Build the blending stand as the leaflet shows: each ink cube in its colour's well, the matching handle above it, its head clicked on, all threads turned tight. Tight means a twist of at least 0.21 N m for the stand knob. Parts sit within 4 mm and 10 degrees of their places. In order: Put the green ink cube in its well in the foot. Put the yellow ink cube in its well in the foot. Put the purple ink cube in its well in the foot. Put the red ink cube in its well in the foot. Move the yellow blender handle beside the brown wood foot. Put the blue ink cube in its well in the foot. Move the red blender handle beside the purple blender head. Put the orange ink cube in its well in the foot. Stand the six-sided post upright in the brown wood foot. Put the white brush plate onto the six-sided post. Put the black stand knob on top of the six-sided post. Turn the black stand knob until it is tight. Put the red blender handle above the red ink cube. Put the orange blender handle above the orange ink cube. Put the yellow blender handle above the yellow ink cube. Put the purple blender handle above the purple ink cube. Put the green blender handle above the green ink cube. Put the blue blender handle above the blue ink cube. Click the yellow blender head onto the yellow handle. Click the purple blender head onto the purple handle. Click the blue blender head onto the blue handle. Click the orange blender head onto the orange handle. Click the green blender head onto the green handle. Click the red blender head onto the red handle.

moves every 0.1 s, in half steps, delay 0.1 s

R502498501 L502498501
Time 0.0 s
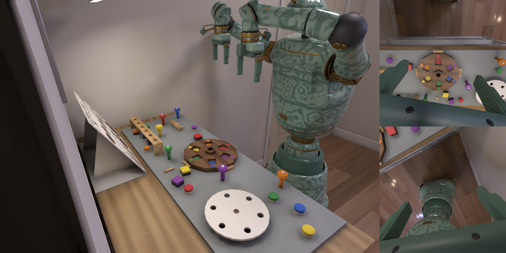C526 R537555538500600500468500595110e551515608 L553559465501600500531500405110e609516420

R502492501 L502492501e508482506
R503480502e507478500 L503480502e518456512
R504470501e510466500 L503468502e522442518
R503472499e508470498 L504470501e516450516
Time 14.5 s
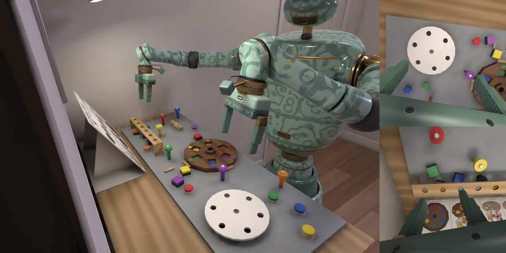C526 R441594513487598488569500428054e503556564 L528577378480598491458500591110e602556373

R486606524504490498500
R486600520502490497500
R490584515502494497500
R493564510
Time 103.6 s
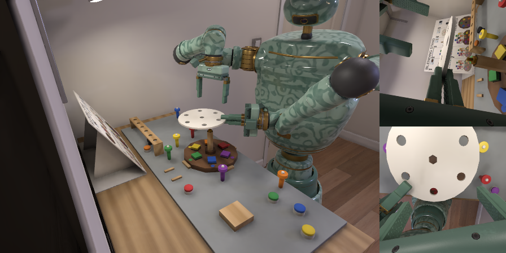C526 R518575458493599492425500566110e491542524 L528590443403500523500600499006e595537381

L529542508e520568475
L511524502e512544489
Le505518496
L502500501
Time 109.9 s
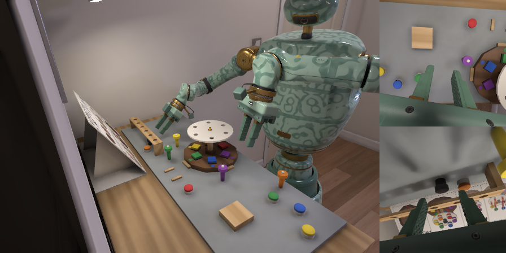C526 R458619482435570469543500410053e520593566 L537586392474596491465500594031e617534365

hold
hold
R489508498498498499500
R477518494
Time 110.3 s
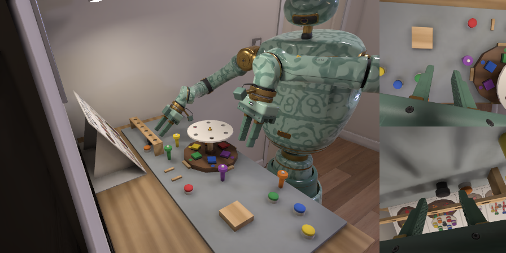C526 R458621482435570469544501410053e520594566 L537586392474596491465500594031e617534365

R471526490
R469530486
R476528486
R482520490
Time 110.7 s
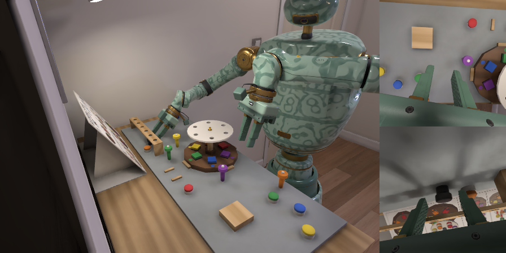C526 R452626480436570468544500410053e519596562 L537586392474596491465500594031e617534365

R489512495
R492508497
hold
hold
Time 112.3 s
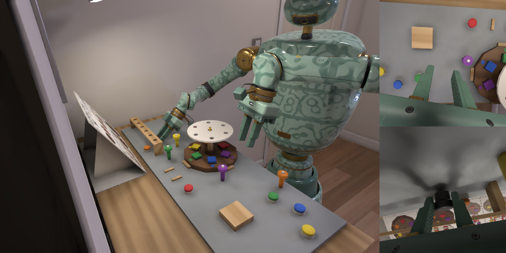C526 R460628479436570468544500410030e522598563 L537586392474596491465500594031e617534365

R519510501
R506510499
hold
hold
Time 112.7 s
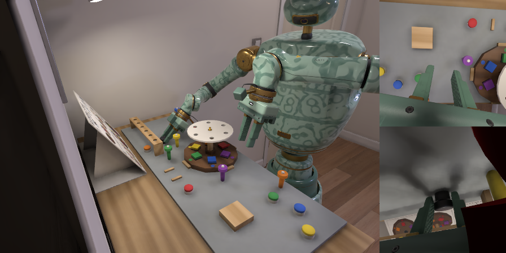C526 R464630479436570468544500410030e524599564 L537586392474596491465500594031e617534365

R502500501
hold
R500500500500500500515
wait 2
R502498501
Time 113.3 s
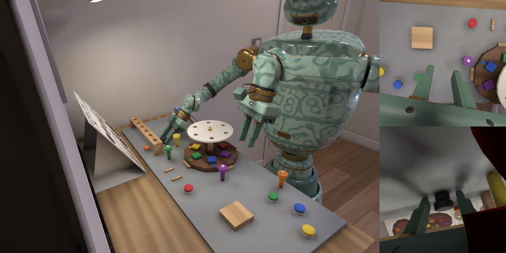C526 R464630479436570468544500410045e524599564 L537586392474596491465500594031e617534365

R505488503
R512472508e503494509
R514474507500504493500e496496499
R509492504503512478500
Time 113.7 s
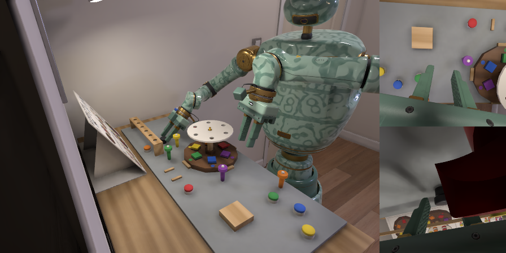C526 R465626480436570468544500410045e524599565 L537586392474596491465500594031e617534365

R500512500507520461508
R495522497510526451500
R496516495512526447500
R496500495515526447500
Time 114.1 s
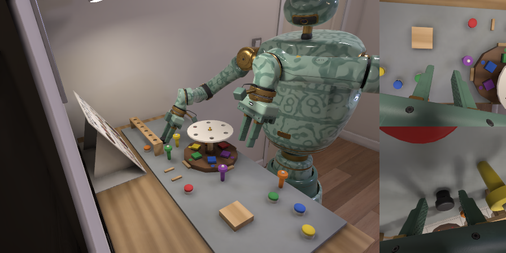C526 R465629480455587481529494404053e518599557 L537586392474596491465500594031e617534365

R498476496515524447500
R496452499516522448500
R496450502514518459500
R496468502509512472500
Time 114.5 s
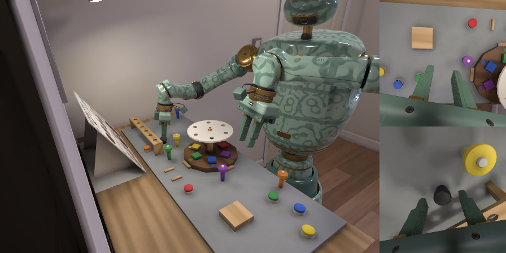C526 R464623479489599496510497401053e506592543 L537586392474596491465500594031e617534365

R499486502505508482500
hold
hold
hold
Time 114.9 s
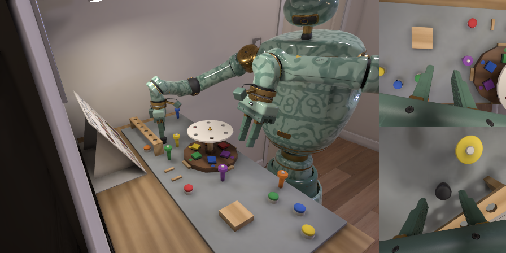C526 R464621479500600500505500400053e501585539 L537586392474596491465500594031e617534365

hold
hold
R502500501
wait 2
R500500500
hold
R500502500
R501514498
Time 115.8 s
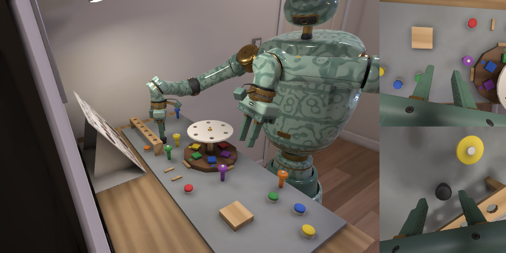C526 R464621479500600500506500400053e501586539 L537586392474596491465500594031e617534365

R501530498
R501534498
R502532501
R502522501502500501500
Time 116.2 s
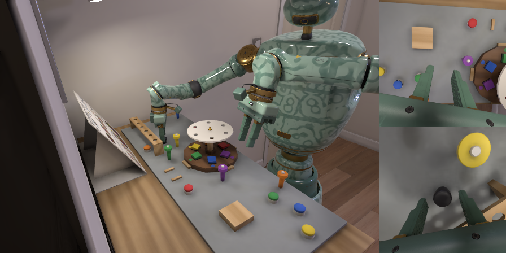C526 R464627479500600500506500400053e502589538 L537586392474596491465500594031e617535365

R502514501502500501466
hold
hold
hold
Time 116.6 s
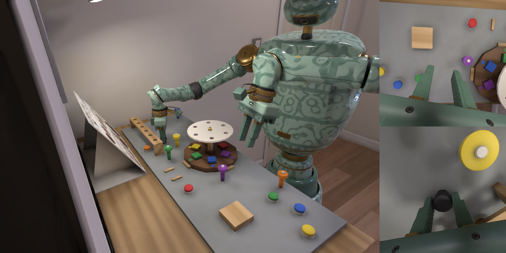C526 R464630479500600500506500400030e503591538 L537586392474596491465500594031e617534365

R502496501
R504476498500498500500
R506450495500494500500
R514422490498484499500
R523404487498474499500
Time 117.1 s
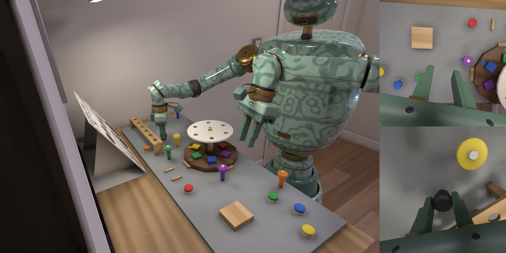C526 R465623478499600500509500400030e502588538 L537586392474596491465500594031e617534365

R531398483501468498500e469426503
R534398479501464498500e470416498
R543408473499460497500e475414497
R553420469498454499500e480422494
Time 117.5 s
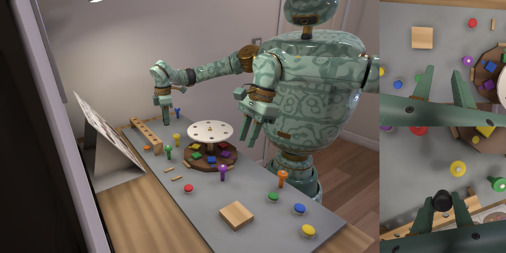C526 R471602474499600500533501406030e496573539 L537586392474596491465500594031e617534365

R558444469498444499500e486444488
R556468468499436497500e491464482
R557482466499430497500e493478475
R561490464500430500500e494490469
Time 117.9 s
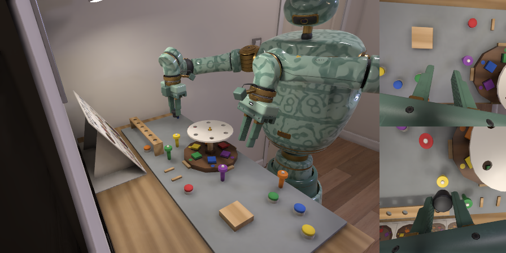C526 R483592468499600500569500428030e492560536 L537586392474596491465500594031e617534365

R565496462500430500500e495496465
R567498459498430499500e496494461
R571500457499436497500e496494456
R577500456499444497500
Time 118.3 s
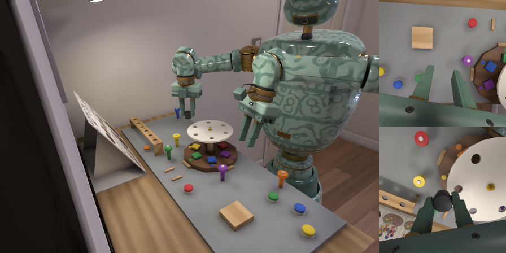C526 R497591459499600500596501472030e491559529 L537586392474596491465500594031e617534365

R581498453500456500500
R579500455500466500500
R560512466498478499500
R534522479498488499500
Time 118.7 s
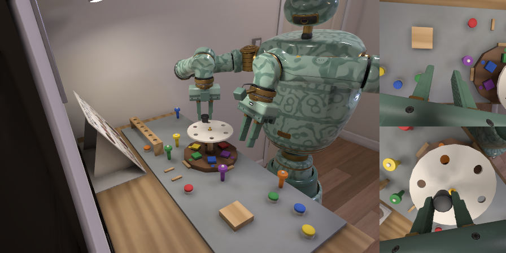C526 R513591450499600500600501502030e491558517 L537586392474596491465500594031e617534365

R515518493
R506506499
hold
hold
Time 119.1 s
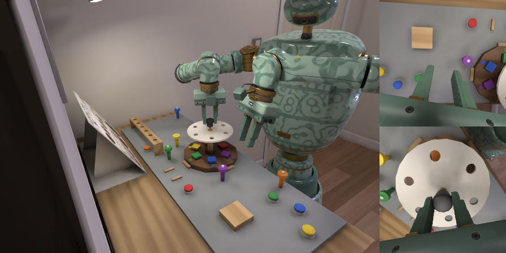C526 R516594448500600500600500506030e492561513 L537586392474596491465500594031e617534365

R500504500
R499510502
R502512501
R502512501
R502510501
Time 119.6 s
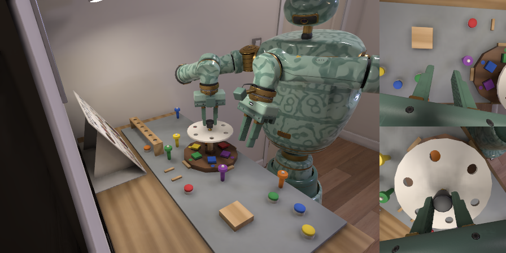C526 R516596448500600500600500505030e492563513 L537586392474596491465500594031e617534365

R500508500
R500504500
R502502501
hold
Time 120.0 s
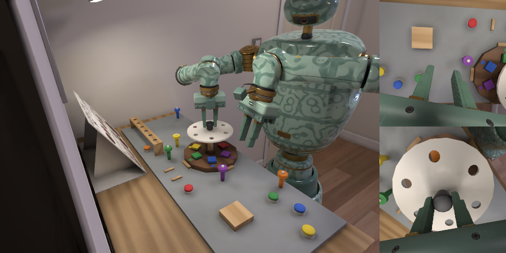C526 R516598448499600500600501505030e492564513 L537586392474596491465500594031e617534365

hold
R502502501500546500507
R502502501500592500500e495478507
R500502500500610500500
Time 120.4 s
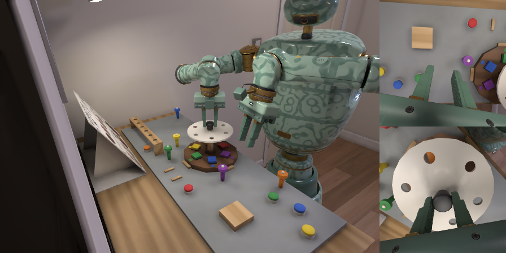C526 R516598448499600500599501483030e492563514 L537586392474596491465500594031e617534365

R500502500498612499500
R500502500498614499500
R500502500500614500500
R500502500500614500500
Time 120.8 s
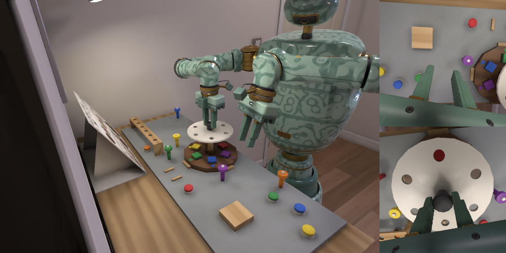C526 R516598448499600499555500417031e491556515 L537586392474596491465500594031e617534365

R500502500500614500500
R500502500497614501500e499476504
R500502500497612501500
R500502500498612499500
